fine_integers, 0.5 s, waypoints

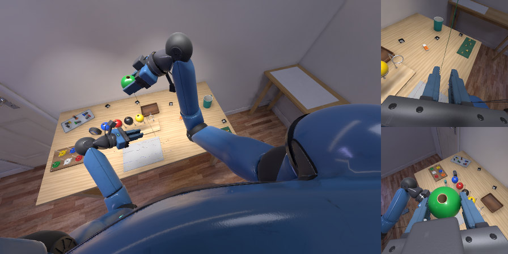R 520 64 1393, 30 77 -56, 93 -37 0, 59. L 492 134 1110, 32 -79 -53, -93 -38 1, 20. Base. Camera 96 -22 1704, 50 -17 -85, -32 -95 0
52021,6363,139279,-19765,-13464,-10417,5857,49178,13428,110983,19537,-13043,10817,2042,0,0,0

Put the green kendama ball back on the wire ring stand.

52084,6437,139233,-19759,-13472,-10421,4851,49431,12922,109383,19594,-13030,10866,2042,-3,-17,-1
